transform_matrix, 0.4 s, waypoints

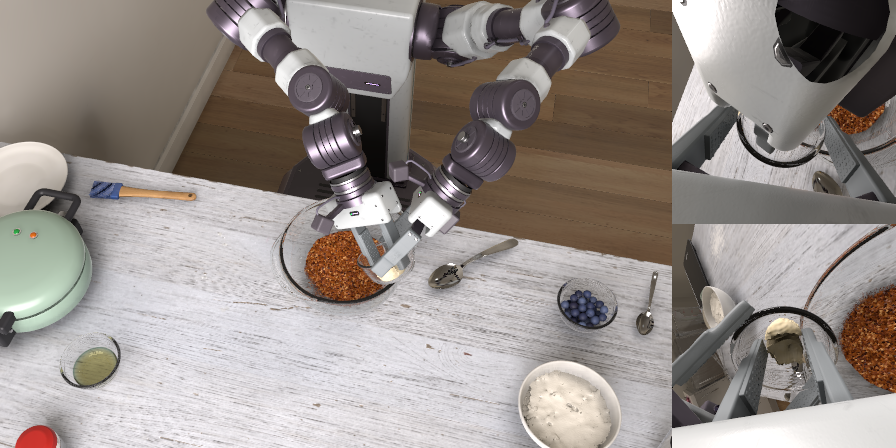R 645 198 924, 40 51 -76, -12 -80 -59, 42. L 634 185 943, 46 -54 -71, -86 -6 -51, 96. Camera 1274 301 1923, -56 -17 -81, -25 97 -3
right matrix: 0.908 -0.124 0.399 0.645 -0.331 -0.796 0.507 0.198 0.255 -0.593 -0.764 0.924; gripper: 0.042
left matrix: -0.230 -0.860 0.455 0.634 -0.841 -0.059 -0.537 0.185 0.489 -0.507 -0.710 0.943; gripper: 0.096

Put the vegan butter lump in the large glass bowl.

right matrix: 0.905 -0.131 0.405 0.647 -0.340 -0.794 0.504 0.199 0.255 -0.594 -0.763 0.922; gripper: 0.033
left matrix: -0.222 -0.861 0.458 0.635 -0.841 -0.069 -0.537 0.184 0.493 -0.504 -0.709 0.944; gripper: 0.086
